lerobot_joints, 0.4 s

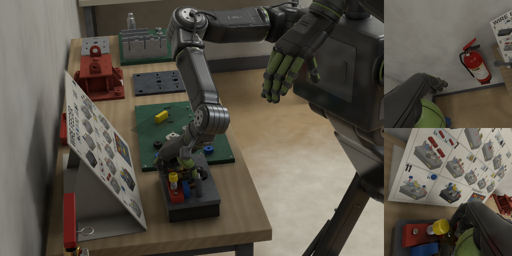R joints 101 9 -118 88 -99 96 -47, 491 -98 935, -13 -8 -99, 52 -85 0, 19, tips 17 23 106, 17 70 108, 6 44 74, -10 40 66, -22 39 59. L joints 128 54 -80 113 95 -100 60, 403 212 1278, 0 0 -100, -100 0 0, 96, tips 15 12 123, 21 -106 124, 4 -106 125, -13 -107 122, -28 -104 102. Torso joints 447. Base. Camera 1109 1028 1766, -45 -76 -47, -85 53 -4
{"right_j1.pos": 100.6, "right_j2.pos": 9.1, "right_j3.pos": -118.2, "right_j4.pos": 88.2, "right_j5.pos": -99.3, "right_j6.pos": 95.8, "right_j7.pos": -46.8, "right_grip.pos": 20, "right_thumb_x.pos": 17.0, "right_thumb_y.pos": 23.0, "right_thumb_z.pos": 106.1, "right_index_x.pos": 17.2, "right_index_y.pos": 70.3, "right_index_z.pos": 107.5, "right_middle_x.pos": 6.3, "right_middle_y.pos": 43.9, "right_middle_z.pos": 73.8, "right_ring_x.pos": -9.6, "right_ring_y.pos": 40.3, "right_ring_z.pos": 66.0, "right_little_x.pos": -21.7, "right_little_y.pos": 39.4, "right_little_z.pos": 59.2, "left_j1.pos": 128.2, "left_j2.pos": 53.8, "left_j3.pos": -79.5, "left_j4.pos": 112.9, "left_j5.pos": 95.1, "left_j6.pos": -100.3, "left_j7.pos": 59.7, "left_grip.pos": 100, "left_thumb_x.pos": 15.0, "left_thumb_y.pos": 12.0, "left_thumb_z.pos": 123.1, "left_index_x.pos": 21.1, "left_index_y.pos": -105.6, "left_index_z.pos": 124.2, "left_middle_x.pos": 4.0, "left_middle_y.pos": -106.2, "left_middle_z.pos": 125.3, "left_ring_x.pos": -12.5, "left_ring_y.pos": -106.9, "left_ring_z.pos": 121.5, "left_little_x.pos": -28.1, "left_little_y.pos": -104.4, "left_little_z.pos": 102.2, "t1.pos": 447.2, "forward.pos": 0.0, "left.pos": 0.0, "turn_left.pos": 0.0}

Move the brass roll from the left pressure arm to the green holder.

{"right_j1.pos": 100.6, "right_j2.pos": 9.0, "right_j3.pos": -118.2, "right_j4.pos": 88.2, "right_j5.pos": -99.2, "right_j6.pos": 95.8, "right_j7.pos": -46.8, "right_grip.pos": 12, "right_thumb_x.pos": 17.0, "right_thumb_y.pos": 28.0, "right_thumb_z.pos": 106.1, "right_index_x.pos": 17.2, "right_index_y.pos": 64.3, "right_index_z.pos": 107.5, "right_middle_x.pos": 6.3, "right_middle_y.pos": 44.0, "right_middle_z.pos": 73.7, "right_ring_x.pos": -9.6, "right_ring_y.pos": 40.3, "right_ring_z.pos": 66.1, "right_little_x.pos": -21.6, "right_little_y.pos": 39.4, "right_little_z.pos": 59.3, "left_j1.pos": 128.1, "left_j2.pos": 53.8, "left_j3.pos": -79.6, "left_j4.pos": 112.8, "left_j5.pos": 95.1, "left_j6.pos": -100.2, "left_j7.pos": 59.7, "left_grip.pos": 100, "left_thumb_x.pos": 15.0, "left_thumb_y.pos": 12.0, "left_thumb_z.pos": 123.1, "left_index_x.pos": 21.1, "left_index_y.pos": -105.6, "left_index_z.pos": 124.2, "left_middle_x.pos": 4.0, "left_middle_y.pos": -106.2, "left_middle_z.pos": 125.3, "left_ring_x.pos": -12.5, "left_ring_y.pos": -106.9, "left_ring_z.pos": 121.5, "left_little_x.pos": -28.1, "left_little_y.pos": -104.4, "left_little_z.pos": 102.2, "t1.pos": 447.2, "forward.pos": 0.0, "left.pos": 0.0, "turn_left.pos": 0.0}
